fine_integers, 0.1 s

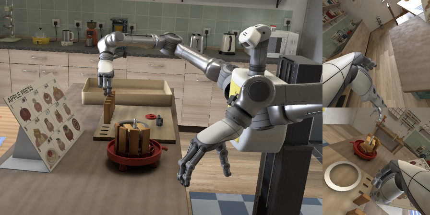R 657 -240 178, 0 1 -100, 1 100 1, 16, tips 16 35 134, 26 67 136, 7 66 135, -11 44 71. L 342 574 212, 0 0 -100, -94 -34 0, 104, tips 9 10 133, 25 -112 135, 6 -113 135, -11 -113 131. Camera 508 1340 625, -6 -95 -31, -100 5 6
65707,-23960,17796,-168,-31391,-182,1591,1593,3461,13412,2586,6704,13557,724,6640,13495,-1071,4367,7128,34248,57445,21205,-25688,18057,-15,10370,876,995,13308,2488,-11244,13485,650,-11257,13531,-1132,-11323,13129

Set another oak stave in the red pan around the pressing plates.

66229,-24865,16440,-207,-31431,-88,1604,1638,3441,13419,2584,6709,13556,722,6645,13493,-1069,4367,7137,34265,57459,21189,-25689,18060,-9,10370,876,995,13308,2488,-11244,13485,650,-11257,13531,-1132,-11323,13129
